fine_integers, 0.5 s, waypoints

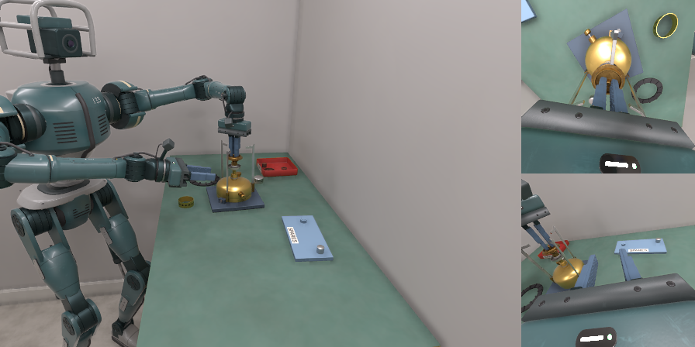R 561 98 203, 58 79 -21, 81 -59 0, 40. L 487 334 188, 0 1 -100, -99 -15 0, 8. Base. Camera 1155 -614 590, -47 80 -38, 86 52 4
56090,9758,20265,-18520,-9385,-15040,3977,48703,33369,18772,-23749,20510,65,808,0,0,0

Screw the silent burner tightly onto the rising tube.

56096,9743,20266,-18519,-9384,-15038,3977,48664,33301,18765,-7869,30419,-5,44,3,-2,0
